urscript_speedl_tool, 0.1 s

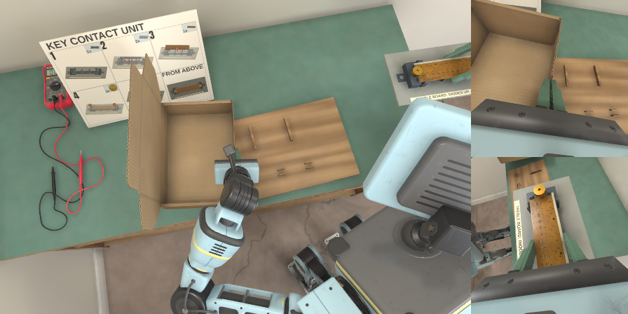R 580 795 443, -64 76 -10, -17 -2 99, 53. L 6 922 243, -5 72 69, 100 3 4, 3. Base. Camera 1049, 1 97 24, 100 -1 0

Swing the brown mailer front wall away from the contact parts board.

speedl(in_tool([0.000, 0.000, 0.000, 0.00, 0.00, 0.00]), a=5) # right
rq_move(156) # right
speedl(in_tool([-0.042, -0.204, 0.030, 0.17, -0.04, -0.19]), a=5) # left
rq_move(255) # left
set_base([0.000, 0.000, 0.00])
